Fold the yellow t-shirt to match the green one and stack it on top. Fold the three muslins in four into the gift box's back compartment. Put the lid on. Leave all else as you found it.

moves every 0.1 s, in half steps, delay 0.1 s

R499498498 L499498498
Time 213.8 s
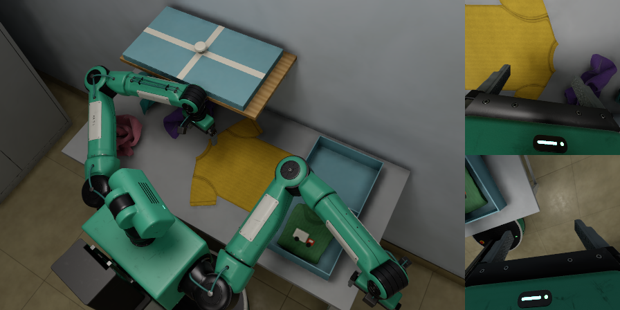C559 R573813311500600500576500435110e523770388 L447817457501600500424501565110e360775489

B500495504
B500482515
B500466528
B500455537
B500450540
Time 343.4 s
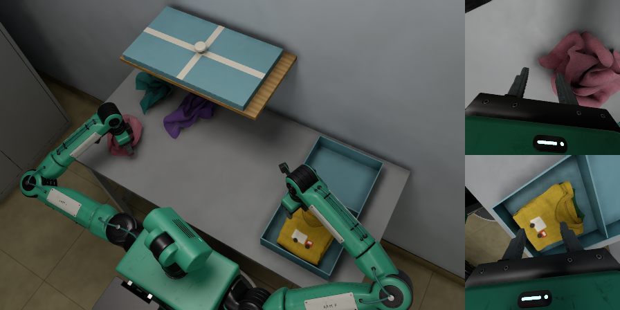C559 R527820382500600500577500564060e581785310 L366847467501600499449501586048e295825416

L492500498501504502500e499496494
L495500499e500498496
hold
hold
L501498497
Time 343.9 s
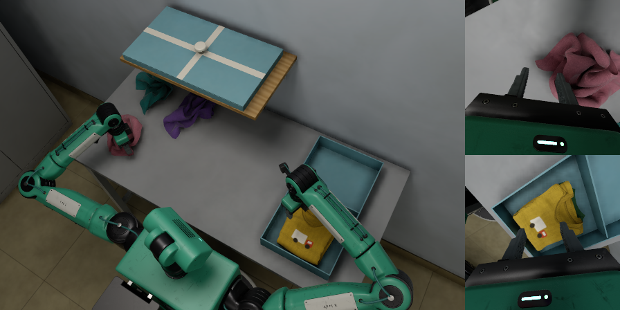C559 R527820382500600500577500563060e581785309 L365848467500600499451501587048e294824415

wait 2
L496510493501496502496
L494522490501492502491
L494526490503490501500
L496526493502490499500
L498528497500494500500
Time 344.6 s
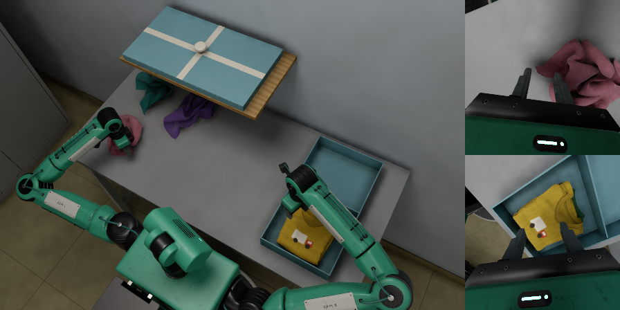C559 R527820382500600500577500564060e581785309 L364853465500600501446499584039e292824412

L501528497500496500500
L501526497
L501524497
L499516498
hold
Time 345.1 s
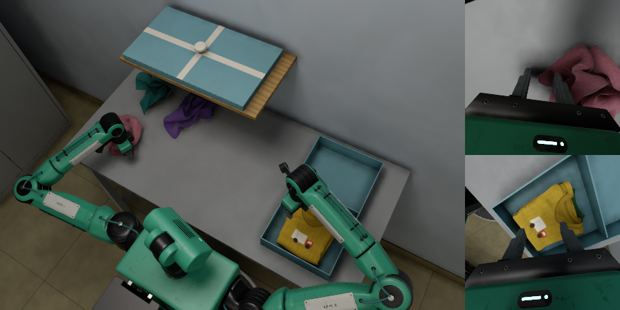C559 R527820382500600500577500563060e581785309 L364860465500600500444500583039e291824409

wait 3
L501500497
L501502497
L501502497
L501502497
L499502498
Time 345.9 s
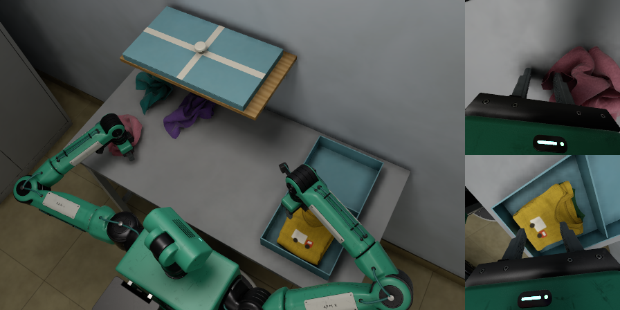C559 R527820382500600500577500563060e581785309 L363861465500600500444500583039e291824409

L499502498
L501502497
L501502497
hold
L501502497500500500491
hold
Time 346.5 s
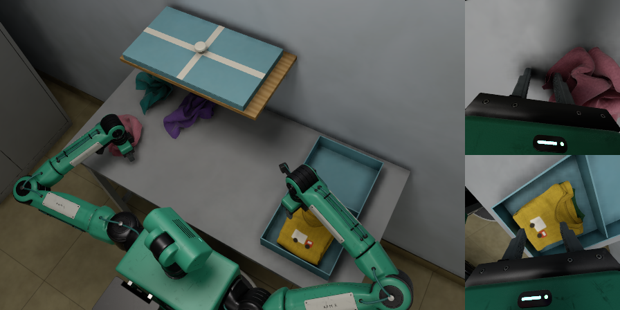C559 R527820382500600500577500563060e581785309 L363862465500600501444499583039e291824409

hold
hold
L501502497498500501491
hold
L501502497499500498492
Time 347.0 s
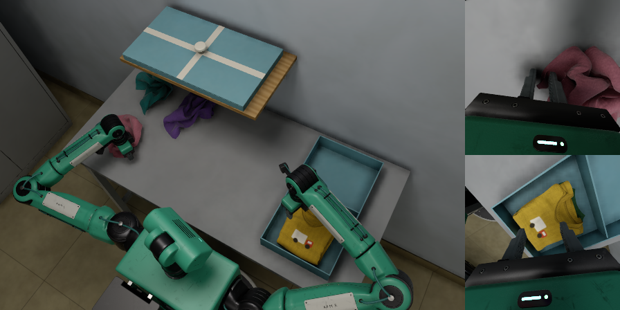C559 R527820382500600500577500563060e581785309 L363862465499600501444499583022e291824409

hold
hold
hold
L501504497500500500493
L501502497500500500493
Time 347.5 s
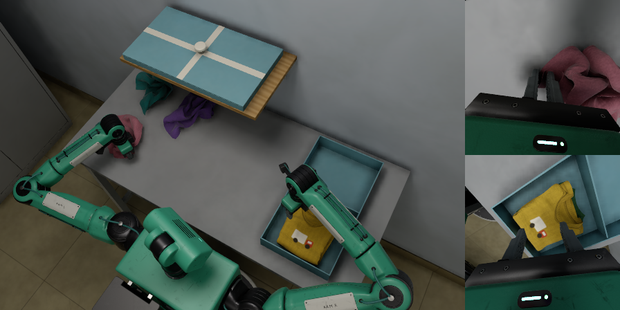C559 R527820382500600500577500563060e581785309 L363862465500600501444499583014e291824409

hold
R499500498
hold
L499504498
hold
hold
L499502498
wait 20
L502504499
hold
L499502498
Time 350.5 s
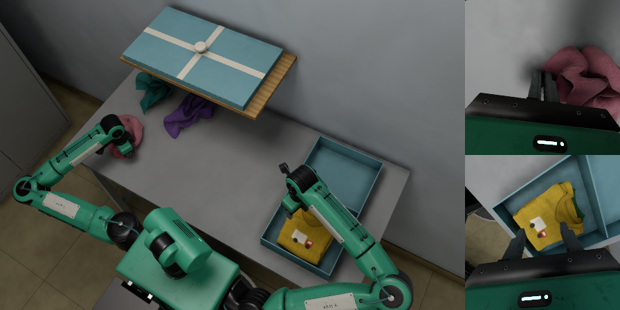C559 R527820382500600500577500564060e581785309 L363862465500600501444499583005e291824409

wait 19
L501504497
hold
L499502498
hold
hold
hold
R499492498 L501496497
R499482498e500490504 L501486497e503486505
R499472498e502476503 L500474500500502500495e502472503
R501464497e502464503 L499462498e502460503
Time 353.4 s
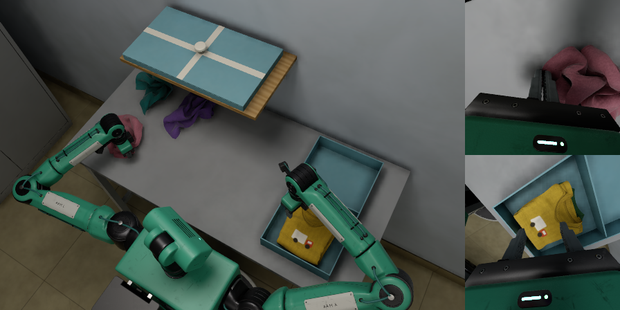C559 R527817382500600500577500563060e581784310 L363860465500600501444499583005e291823409

R501454497e501456502 L501452497500500500500e502456503
R501446497e499452503 L501444497e503454505
R501444497e499452503 L501444497e503454505
R501450497e499454503 L501448497e502454503
R501452497e498454501 L499450498e502454503
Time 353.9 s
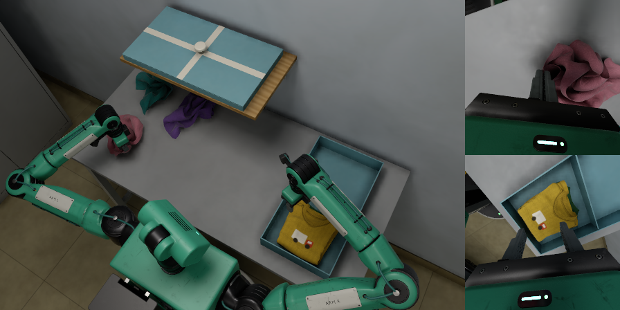C559 R527804382500600500577500563060e581772310 L363847465500600500444500583002e291811409

R501456497e498456501 L499456498e502456503
R501458497e499458503 L499458498e501458502
R501458497e499458503 L501456497e502458503
R501460497e501460502 L501458497e501458502
R500456496e499458503 L501456497e502456503
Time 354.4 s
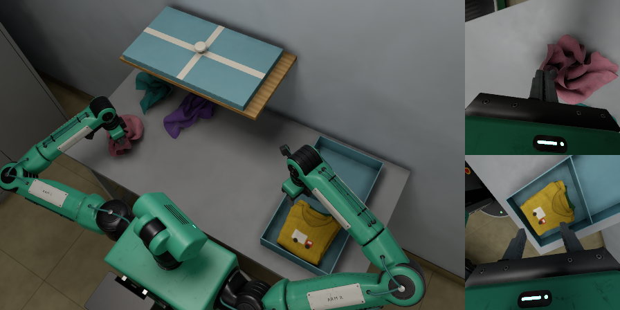C559 R527792382500600500577500564060e581760310 L363835465500600500444500583002e291800409

R500454496e499456503 L499454498e502456503
R501454497e499456503 L499454498e502456503
R501458497e499458503 L501458497e501456502
R501460497e499458503 L501458497e502458503
R501456497e499456503 L501454497e502458503
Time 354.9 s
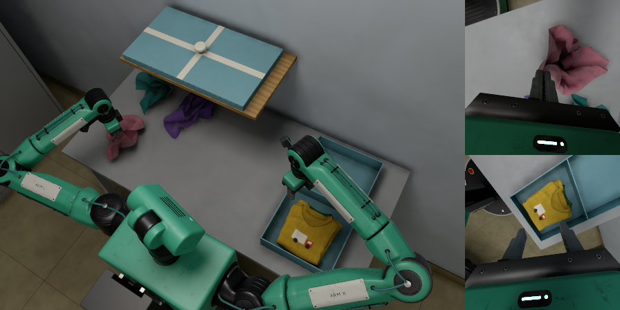C559 R527781382500600500577500564060e581748310 L363823465500600500444500583002e291788409

R501454497e499456503 L501452497e502456503
R499460498e499458503 L501458497e501456502
R499468498e501462502 L501468497e500458500
R501478497e501472502 L499478498e500468500
hold
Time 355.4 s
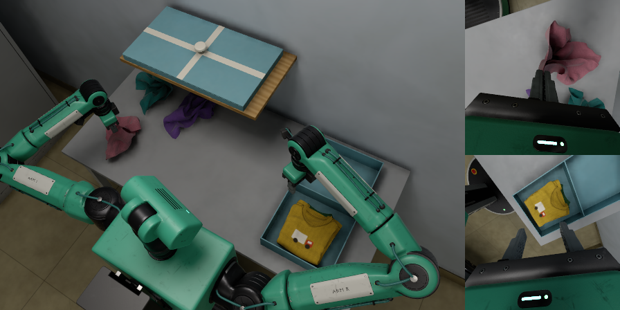C559 R527770383500600500577500564060e581737310 L363813465500600500444500583002e291776409

L501496497
hold
hold
hold
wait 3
R501500497501498502500 L501482497502500499500
